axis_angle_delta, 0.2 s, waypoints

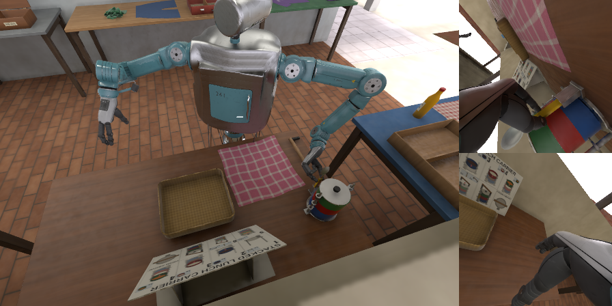R 440 -380 1076, 0 0 -100, 100 0 0, 96, tips 15 -12 123, 21 106 124, 4 106 125. L 345 447 903, 84 50 -19, -50 86 5, 5, tips 15 -31 125, 16 -58 125, 7 -45 64. Base. Camera 887 177 1664, -60 -14 -79, -24 97 1

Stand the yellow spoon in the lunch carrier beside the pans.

right thumb: 0.0 0.0 0.0
left position: 0.0 0.1 -0.5; rotation: 0.47 0.54 0.69 0.1; gripper: 0.0; thumb: 0.1 -0.9 -0.2; index: 0.1 0.8 -0.2; middle: 0.0 0.0 0.0
base: 0.0 0.0 0.0
